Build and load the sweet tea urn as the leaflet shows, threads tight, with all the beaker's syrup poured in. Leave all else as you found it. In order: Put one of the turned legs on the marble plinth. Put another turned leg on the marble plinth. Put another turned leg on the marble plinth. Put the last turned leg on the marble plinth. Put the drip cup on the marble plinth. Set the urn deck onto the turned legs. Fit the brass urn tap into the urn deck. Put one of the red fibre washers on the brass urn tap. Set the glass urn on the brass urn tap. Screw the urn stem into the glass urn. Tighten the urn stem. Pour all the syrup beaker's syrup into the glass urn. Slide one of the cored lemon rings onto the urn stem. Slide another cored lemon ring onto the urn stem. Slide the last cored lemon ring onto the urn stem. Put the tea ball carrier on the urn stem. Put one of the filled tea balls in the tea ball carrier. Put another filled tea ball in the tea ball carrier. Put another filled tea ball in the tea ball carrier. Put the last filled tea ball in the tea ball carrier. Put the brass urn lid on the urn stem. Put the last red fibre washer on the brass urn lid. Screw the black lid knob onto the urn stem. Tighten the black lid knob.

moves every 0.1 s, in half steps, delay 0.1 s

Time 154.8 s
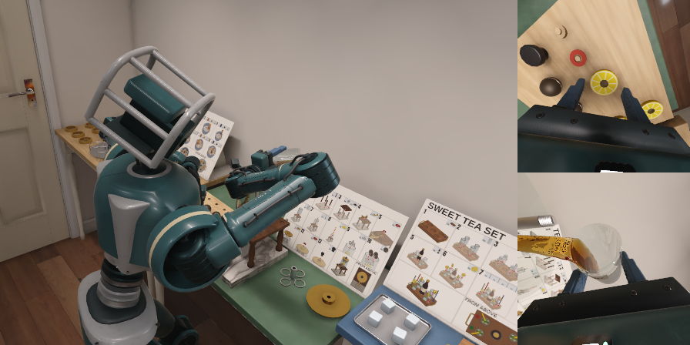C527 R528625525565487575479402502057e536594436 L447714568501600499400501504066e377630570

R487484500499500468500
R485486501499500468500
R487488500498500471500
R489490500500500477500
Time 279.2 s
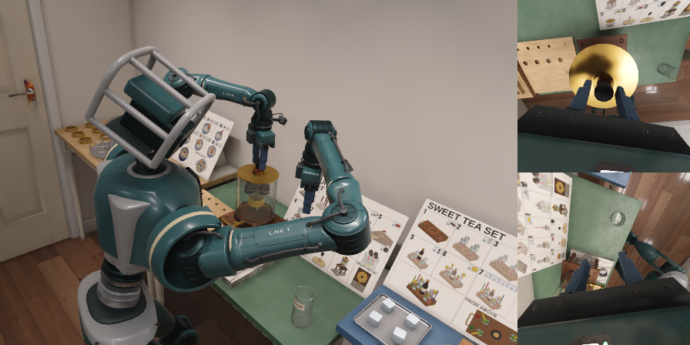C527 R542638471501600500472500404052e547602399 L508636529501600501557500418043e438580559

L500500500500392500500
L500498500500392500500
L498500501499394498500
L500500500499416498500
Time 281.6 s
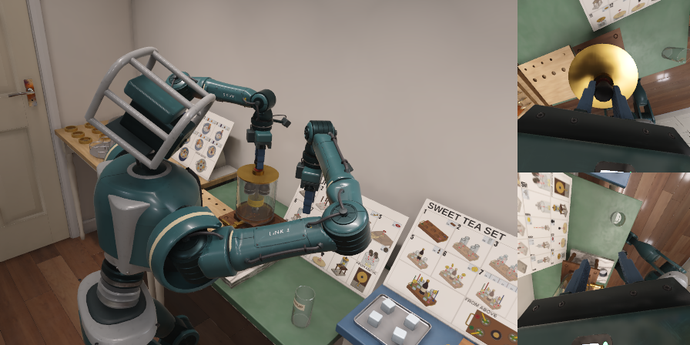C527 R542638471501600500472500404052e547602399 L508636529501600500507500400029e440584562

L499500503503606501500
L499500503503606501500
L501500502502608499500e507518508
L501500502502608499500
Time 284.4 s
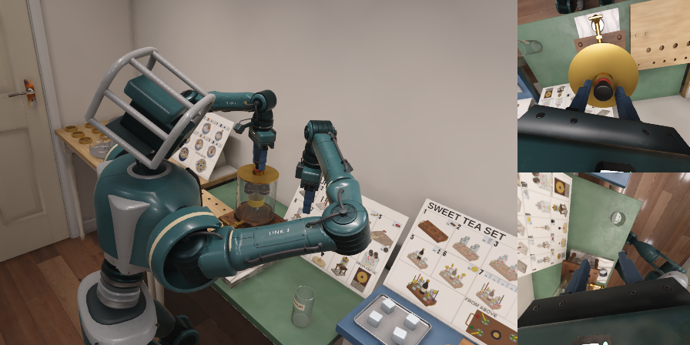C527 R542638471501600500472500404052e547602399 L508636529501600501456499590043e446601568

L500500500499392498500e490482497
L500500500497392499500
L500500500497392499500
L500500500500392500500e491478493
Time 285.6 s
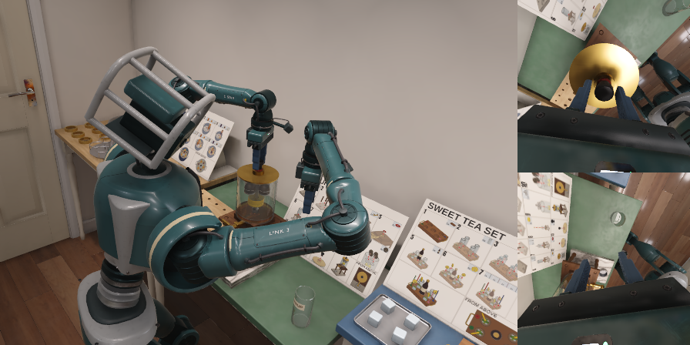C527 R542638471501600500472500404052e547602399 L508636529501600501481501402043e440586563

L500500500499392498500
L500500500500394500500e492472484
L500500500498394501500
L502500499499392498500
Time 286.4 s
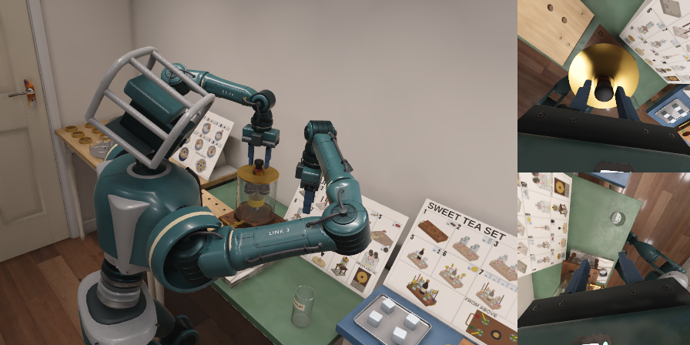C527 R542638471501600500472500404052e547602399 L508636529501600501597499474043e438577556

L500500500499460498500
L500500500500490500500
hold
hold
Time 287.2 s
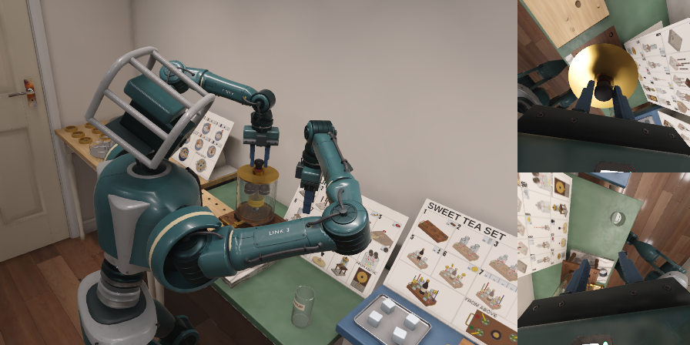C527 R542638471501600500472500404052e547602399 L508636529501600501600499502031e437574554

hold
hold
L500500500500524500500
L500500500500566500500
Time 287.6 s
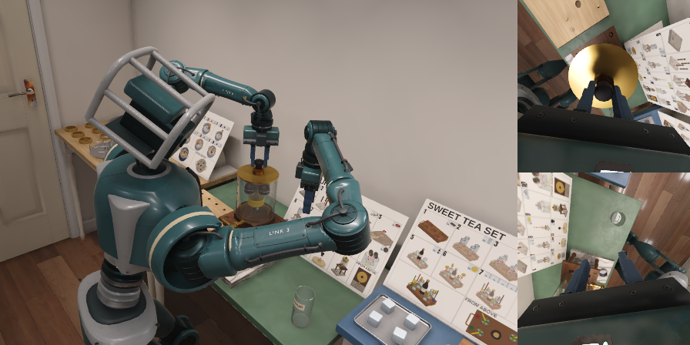C527 R542638471501600500472500404052e547602399 L508636529501600501600499495030e437575555

L500500500501596502500e505522519
L500502500501606502500
L500502500501608502500
L498502501501608502500e508524516
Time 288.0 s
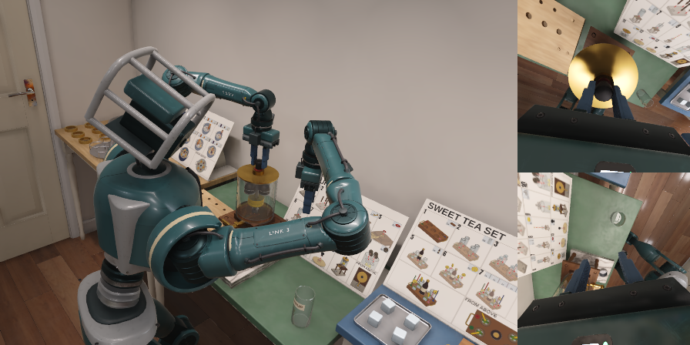C527 R542638471501600500472500404052e547602399 L508636529502600500576499436030e438579558

L498502501503608501500
L500502500503608501500
L498502501503606501500
L498502501503606501500e510518509
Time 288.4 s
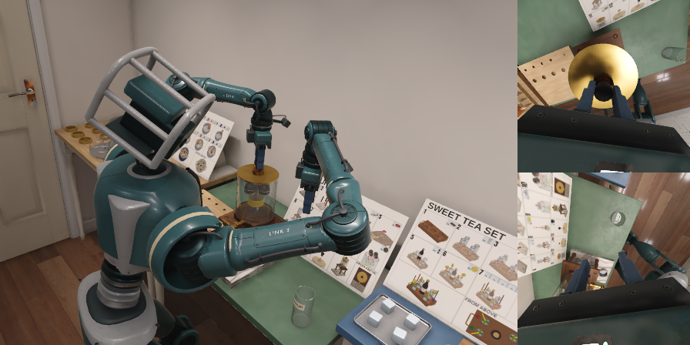C527 R542638471501600500472500404052e547602399 L508636529502600499497499400030e440586563

L501502502504608501500
L499502503504608501500
L499502503504606501500
L501502502504606499500e509518507
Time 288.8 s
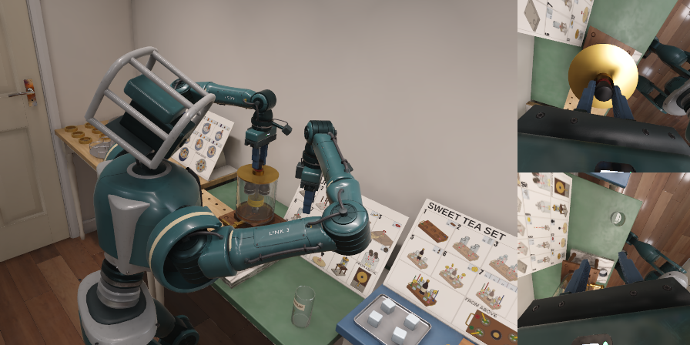C527 R542638471501600500472500404052e547602399 L508636529500600499427500432030e442591565

L501502502504608499500
L501502502502608499500
L501502502502608499500e505516507
L501502502501608497500
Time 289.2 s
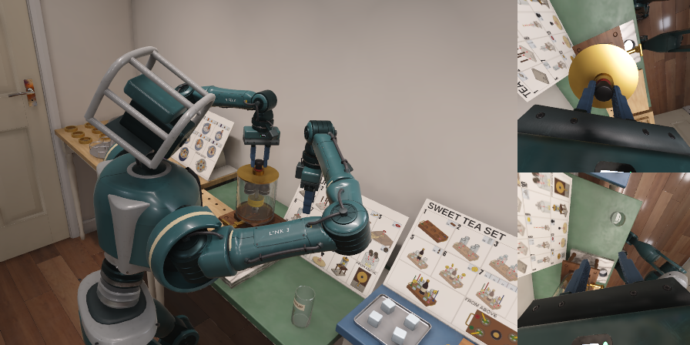C527 R542638471501600500472500404052e547602399 L508636529500600500400500505030e444595566

L501502502501608497500
L501502502502608499500
L501502502500606500500e506516504
L501502502500606500500
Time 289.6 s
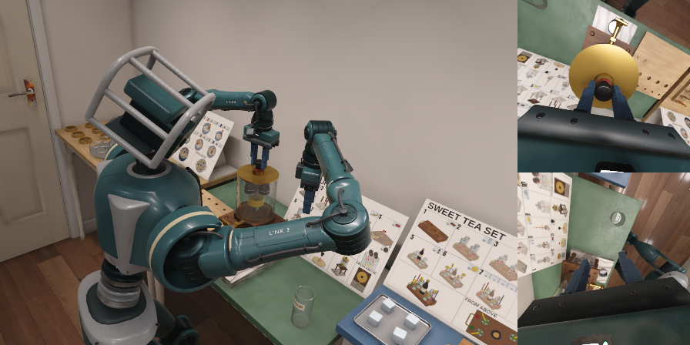C527 R542638471501600500472500404052e547602399 L508636529500600501434500575030e446599568

L500502500500608500500
L501502502500608500500
L501502502500584500500e506508500
L500502500500542500500
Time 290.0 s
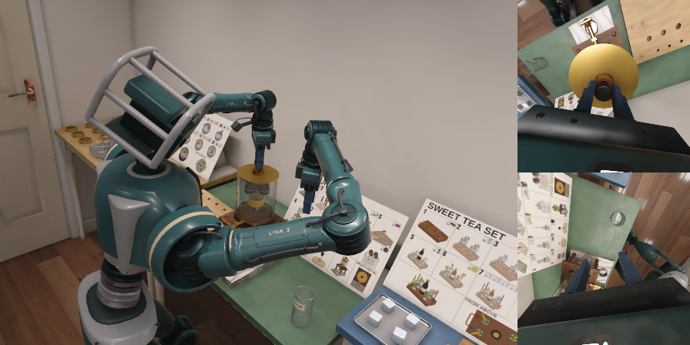C527 R542638471501600500472500404052e547602399 L508636529501600500496500600030e447602569

hold
hold
L500502500500498500514
hold
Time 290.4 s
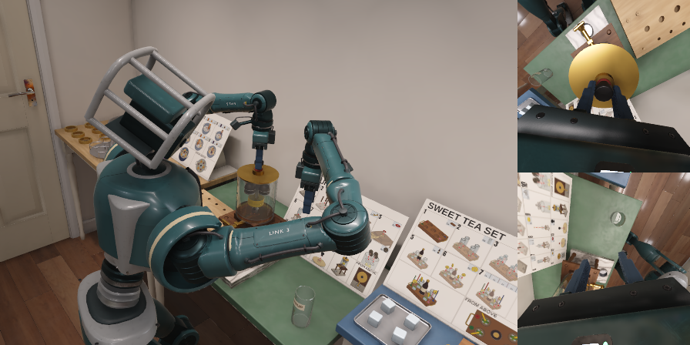C527 R542638471501600500472500404052e547602399 L508636529501600500507500600030e447602569

hold
hold
L500498500500494500500
L500498500500456500500
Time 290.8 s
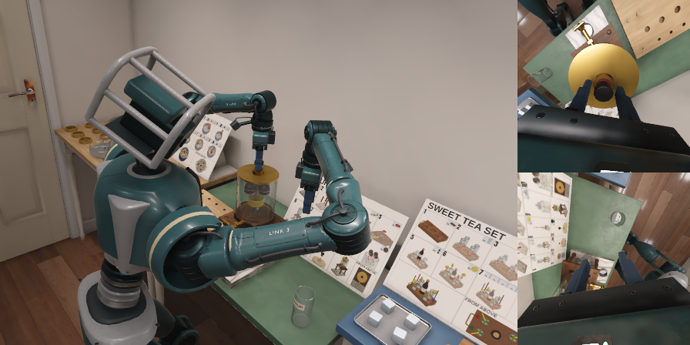C527 R542638471501600500472500404052e547602399 L508636529501600500505500600044e447602569

L500500500500416500500
L500500500500398500500
L500500500499394498500e492480495
L502500499499394498500
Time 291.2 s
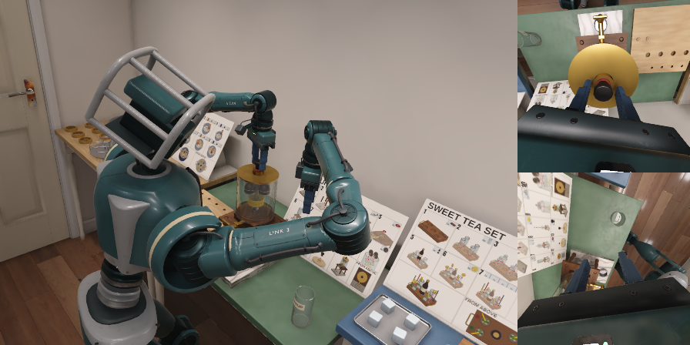C527 R542638471501600500472500404052e547602399 L508636529500600501448500585044e446601568

L500498500499394498500
L500500500498392501500e492480495
L500500500498394501500
L500500500499394498500
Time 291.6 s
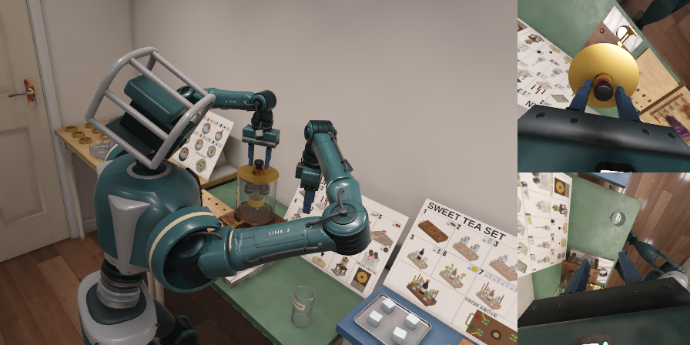C527 R542637471501600500472500404052e547602399 L508636529500600500401500513044e444595567

L500500500499394498500
L500500500500394500500e491478493
L500500500500394500500
L500500500499392498500
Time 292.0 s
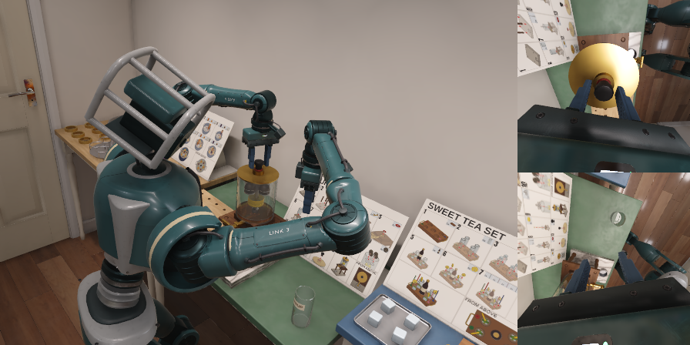C527 R542638471501600500472500404052e547602399 L508636529501600501421501439044e442591565

L500500500499394498500e490476489
L500500500500394500500
L500498500500394500500
L500500500499394498500
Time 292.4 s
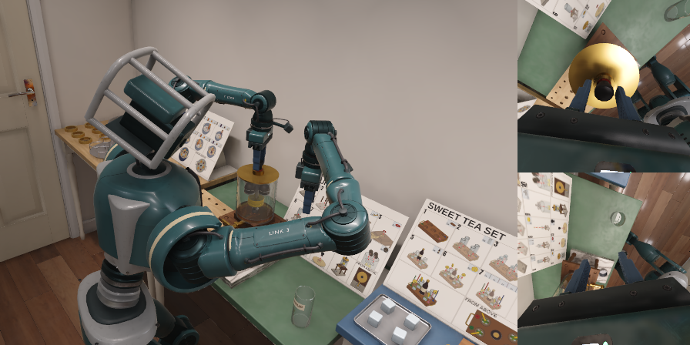C527 R542638471501600500472500404052e547602399 L508636529501600501488501401044e441587563

L500500500499394498500e491474486
L500500500497394499500
L500498500500394500500
L500500500500394500500e493472479
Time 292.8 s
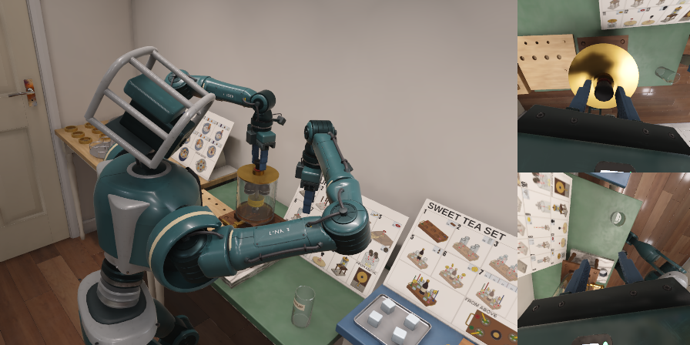C527 R542638471501600500472500404052e547602399 L508636529501600500554499416044e439583561

L500500500499394498500
L500500500499394498500
L500500500498394501500
L500500500498392501500e494470472
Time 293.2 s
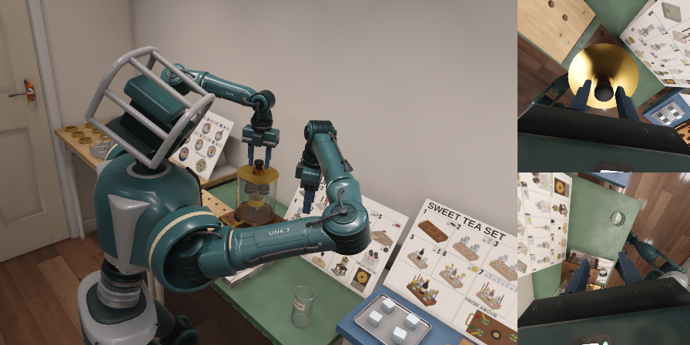C527 R542638471501600500472500404052e547602399 L508636529501600501598499479044e438577557

L500500500500400500500e496484484
L500498500500438500500
L501500502500478500500
hold
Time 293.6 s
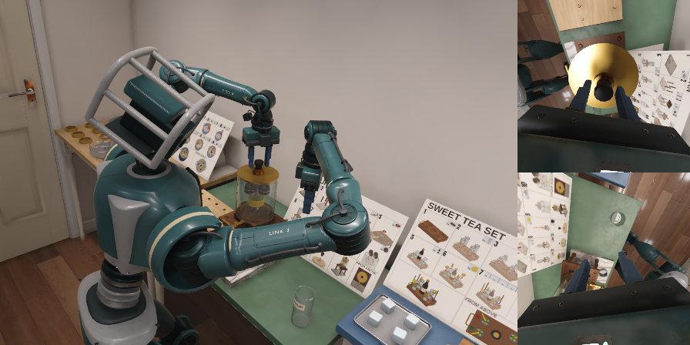C527 R542638471501600500472500404052e547602399 L508636529501600501593499536044e437574553

hold
L499500498500500500460
L500500500500500500460
L500500500500500500460
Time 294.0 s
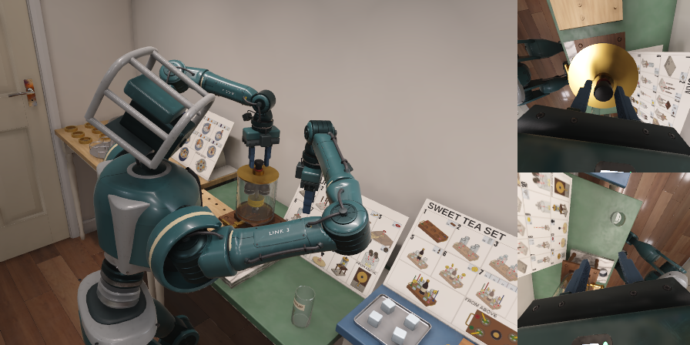C527 R542638471501600500472500404052e547602399 L508636529501600501593499536037e437574553

hold
L500500500500508500500
L500500500500546500500
L500500500500584500500
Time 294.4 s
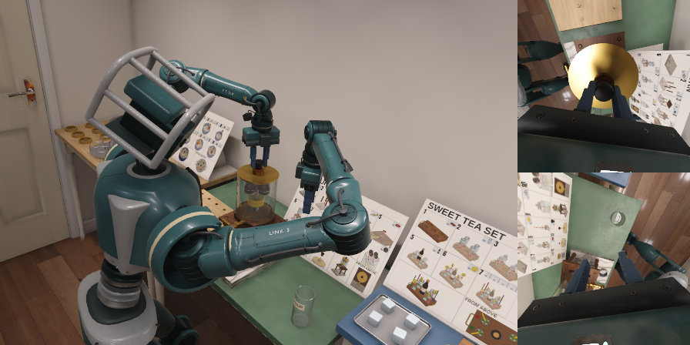C527 R542638471501600500472500404052e547602399 L508636529501600501595499530030e437574554

L500502500500604500500
L500502500501606502500
L500502500501606502500
L500502500501608502500
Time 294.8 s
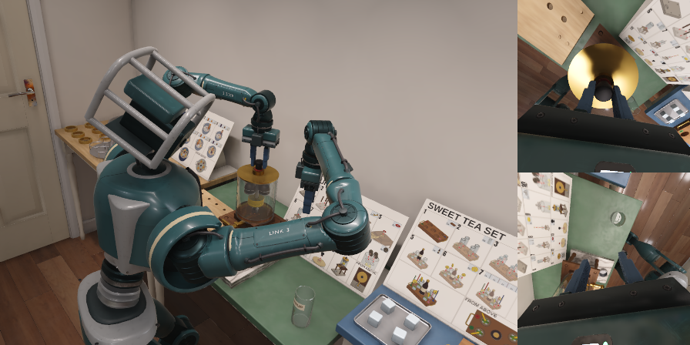C527 R542638471501600500472500404052e547602399 L508636529501600501590499457029e438580559

L500502500501608502500e507522514
L498502501503608501500
L498502501503608501500
L498504501503606501500
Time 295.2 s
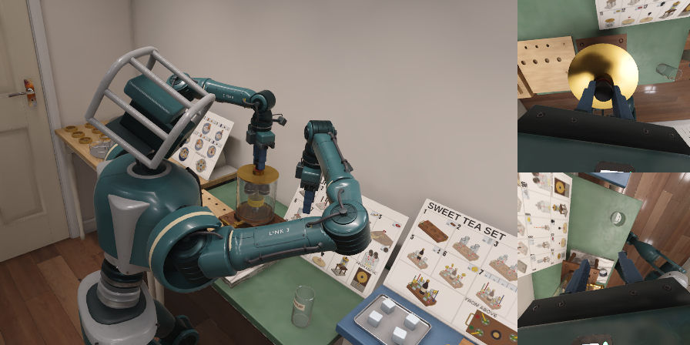C527 R542638471501600500472500404052e547602399 L508636529502600500522499402029e440587563

L500504500503606501500e510520509
L500504500503608501500
L499504503504608501500
L499504503504608501500
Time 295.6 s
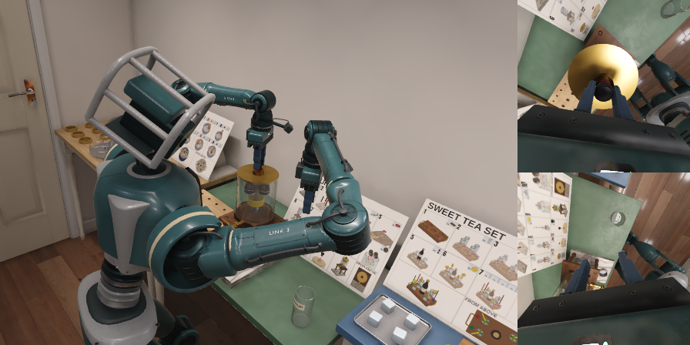C527 R542638471501600500472500404052e547602399 L508636529501600499445500416029e442592566

L501504502504608501500e508516505
L501506502504608499500
L501506502502608499500
L501506502502606499500e506518506
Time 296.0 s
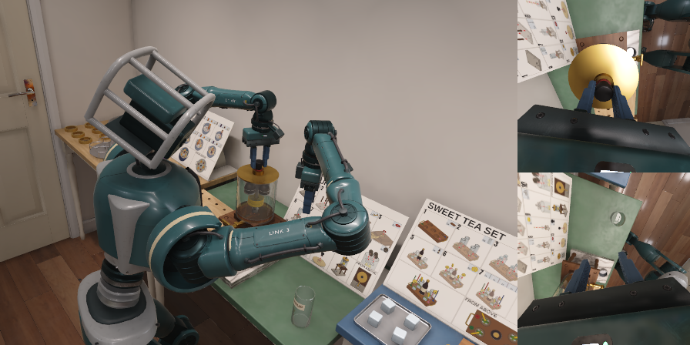C527 R542638471501600500472500404052e547602399 L508636529501600500404501471029e444595567

L501506502502606499500
L501506502502608499500
L501506502502608499500
L501506502500606500500e504516505
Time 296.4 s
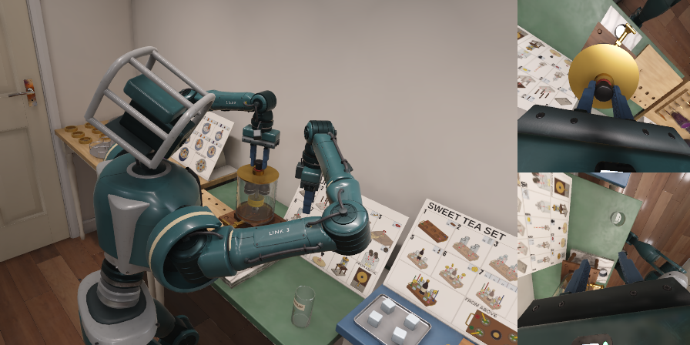C527 R542638471501600500472500404052e547602399 L508636529501600500412500548029e446599568

L501508502500608500500
L501508502500602500500e503508501
L500508500501564502500
L500508500501526502500
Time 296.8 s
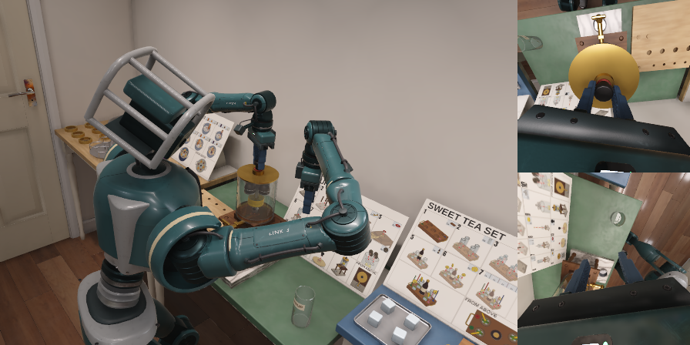C527 R542638471501600500472500404052e547602399 L508636529501600500466500594030e446602568

hold
hold
L500508500500502500530
hold
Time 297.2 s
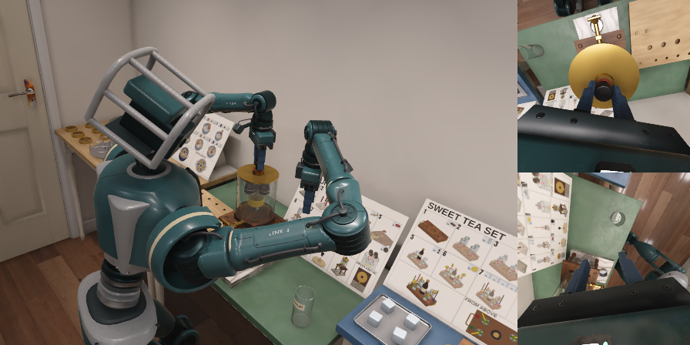C527 R542637471501600500472500404052e547602399 L508636529501600500471500596030e446602568

hold
hold
L500498500
hold
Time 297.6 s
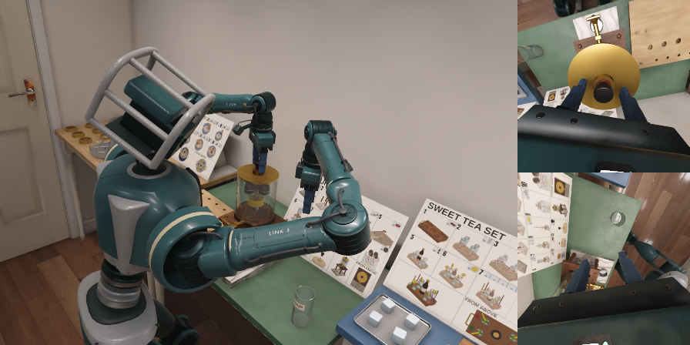C527 R542638471501600500472500404052e547602399 L508637529501600500471500596060e446602569

L500496500
L500472500e499478492
L499448503e492456484
L486442514e476452487
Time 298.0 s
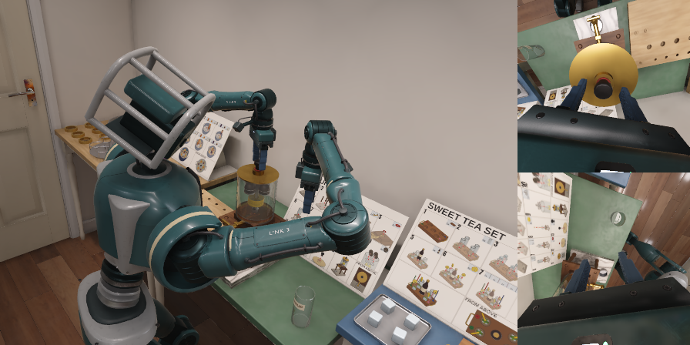C527 R542637471501600500472500404052e547602399 L508633529501600500472500596060e446600568

L472448529e461460497
L458460547e446476509
L446470558e431482514
L440480562e428496518
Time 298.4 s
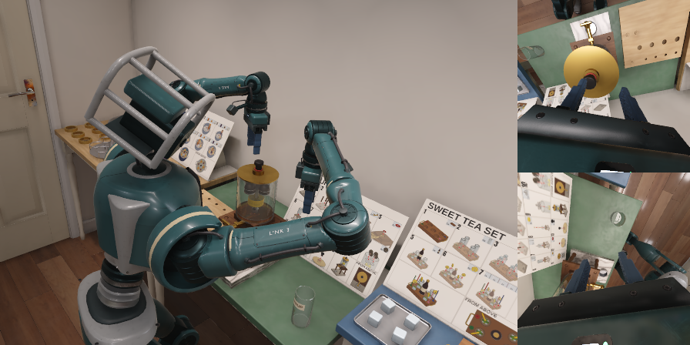C527 R542638471500600500472500404052e547602399 L500623538501600500472500596060e434591568

L438484565e433510520
L440488564501498502500e439520520
L445490560e446520515
L458494547e457516511
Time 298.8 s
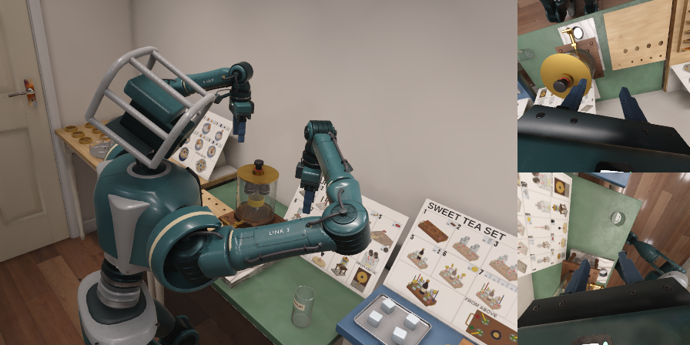C527 R542638471501600500472500404052e547602399 L487620552501600500471500596060e420595572

L468496535e466508506
L483496519e479500501
hold
L500500500
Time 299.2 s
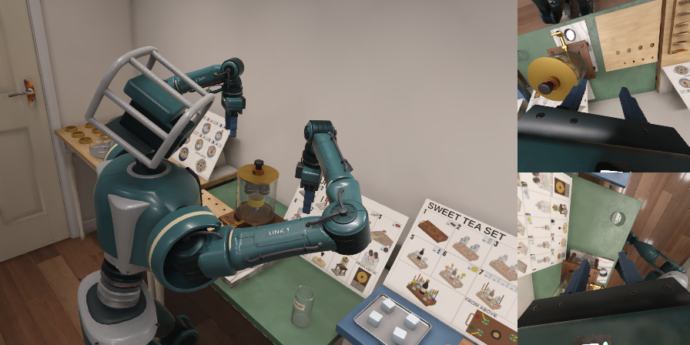C527 R542638471501600500472500404052e547602399 L482619557501600500471500596060e416596573

hold
hold
hold
hold
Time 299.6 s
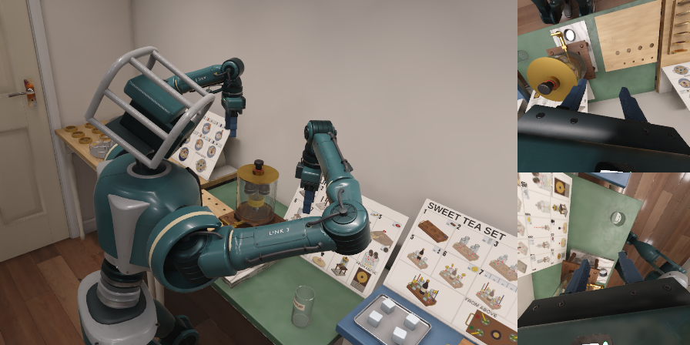C527 R542638471501600500472500404052e547602399 L482619557501600501471500596060e416596573

hold
hold
hold
hold
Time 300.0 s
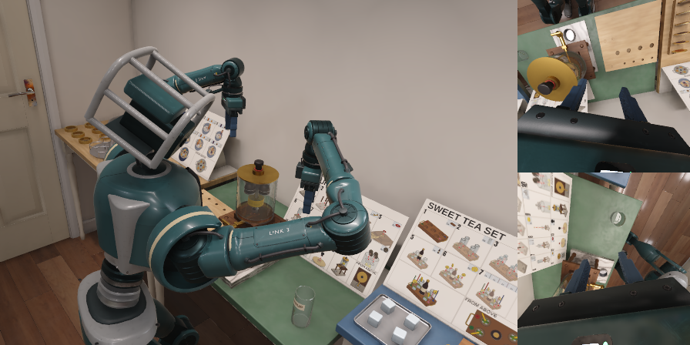C527 R542638471501600500472500404052e547602399 L482619557501600501471500596060e416596573

hold
hold
hold
hold
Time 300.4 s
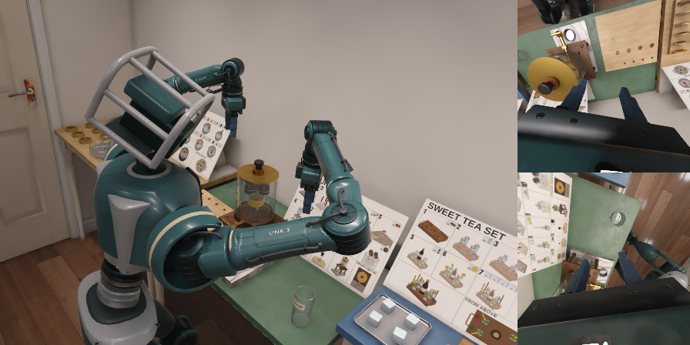C527 R542638471501600500472500404052e547602399 L482619557501600501471500596060e416596573

hold
hold
hold
hold
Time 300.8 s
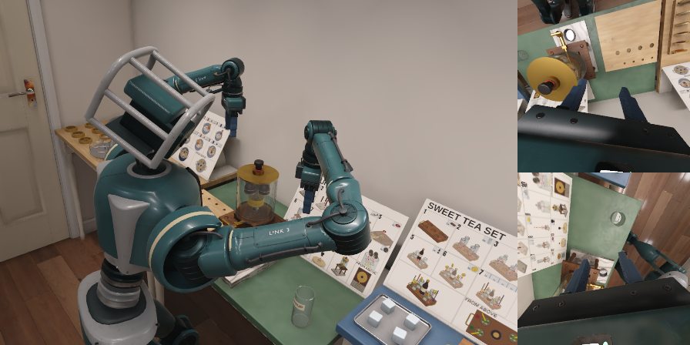C527 R542638471501600500472500404052e547602399 L482619557501600501471500596060e416596573

done
